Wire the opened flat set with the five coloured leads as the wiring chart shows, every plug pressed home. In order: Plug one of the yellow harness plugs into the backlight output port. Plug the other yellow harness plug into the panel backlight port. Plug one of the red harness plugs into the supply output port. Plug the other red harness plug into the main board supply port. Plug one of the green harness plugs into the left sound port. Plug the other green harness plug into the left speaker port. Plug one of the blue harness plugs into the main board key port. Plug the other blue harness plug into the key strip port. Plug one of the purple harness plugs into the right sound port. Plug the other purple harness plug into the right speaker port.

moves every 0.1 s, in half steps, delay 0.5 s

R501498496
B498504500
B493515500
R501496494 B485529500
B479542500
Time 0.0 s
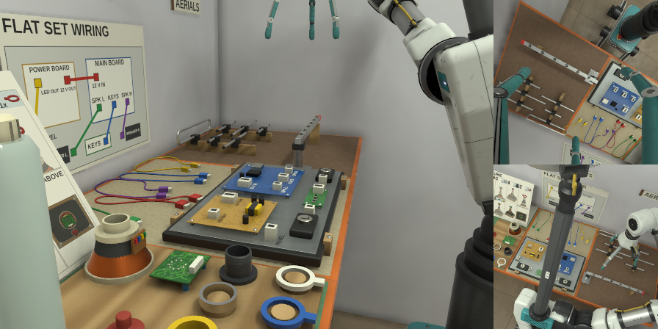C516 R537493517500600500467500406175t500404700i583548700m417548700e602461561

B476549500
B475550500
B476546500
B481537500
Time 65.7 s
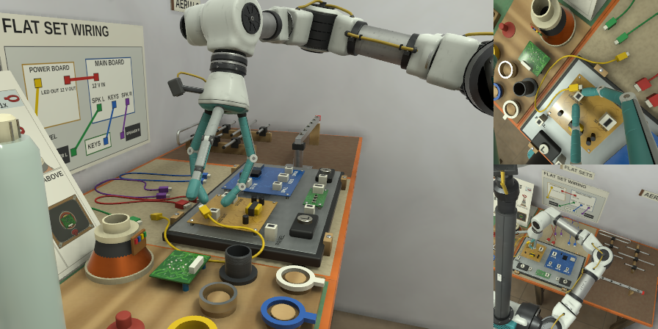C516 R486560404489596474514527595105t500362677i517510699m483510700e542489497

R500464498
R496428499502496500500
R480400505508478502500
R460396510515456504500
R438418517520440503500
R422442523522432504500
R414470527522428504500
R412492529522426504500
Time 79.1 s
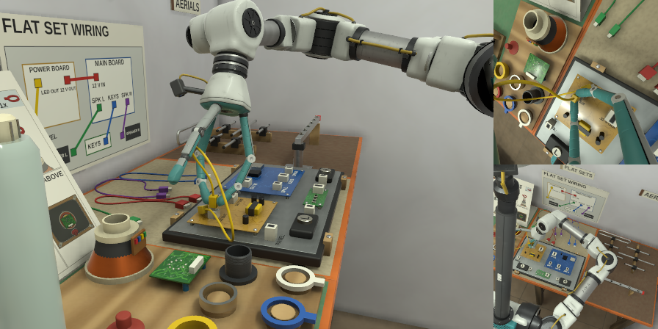C516 R486560404488593464532538587093t500362677i510501700m489503700e545493503

hold
R500498500
R500496500
R502494499
R502494499
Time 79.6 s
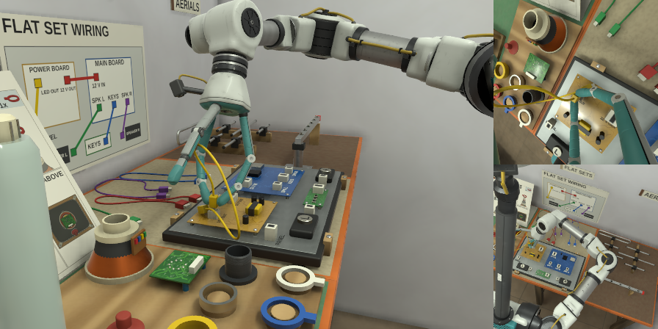C516 R486560404489593464532537587093t500362677i510501700m490503700e545493503

hold
R503496497
R503500497
R503502497
R502504499
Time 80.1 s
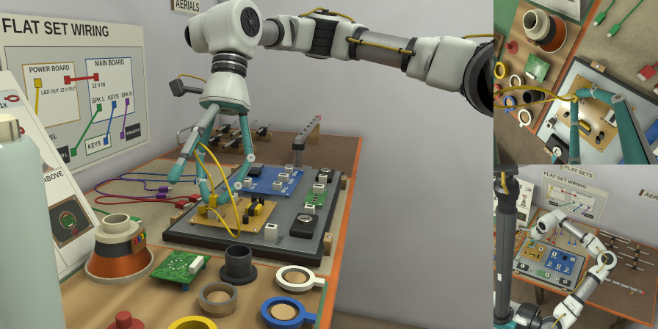C516 R486559404489593464532537587093t500362677i510501700m489503700e545493503

R502506499
hold
hold
hold
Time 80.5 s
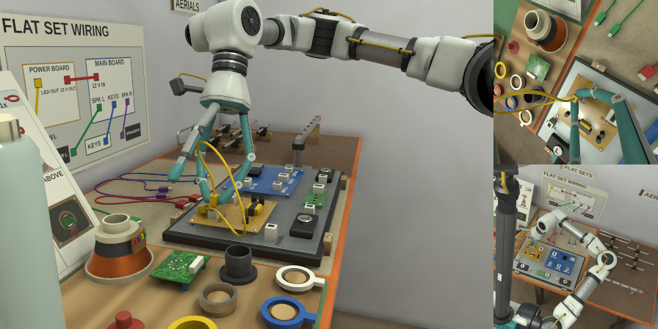C516 R486559404489593464532537587093t500362677i510501700m490504700e545492503

hold
R502500500
R500496500
R500494500e502494500
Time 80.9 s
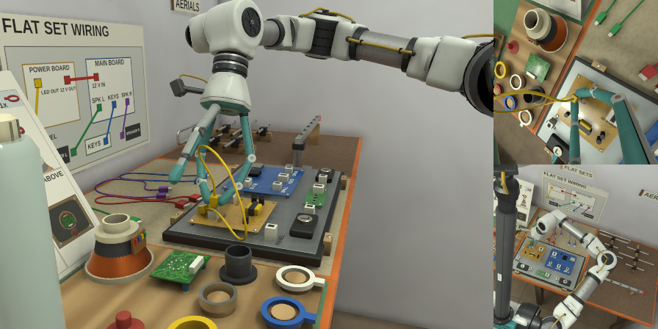C516 R487560404489593464532538587093t500362677i510500699m490503700e545493503

R500492500
hold
hold
hold
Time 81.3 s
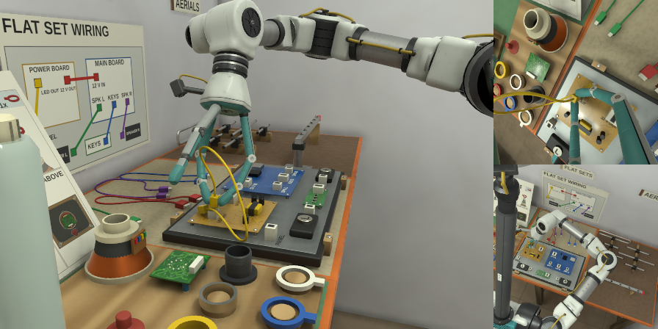C516 R487560404489593464532537587093t500362677i509500699m489504700e545493503

hold
hold
hold
hold
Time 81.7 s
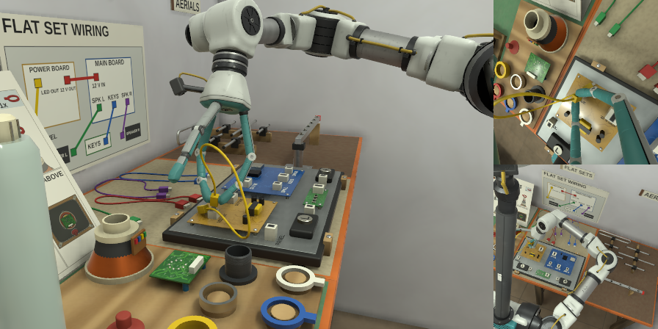C516 R487559404489593464532537587094t500362677i510501700m490507701e545492503

hold
hold
hold
hold
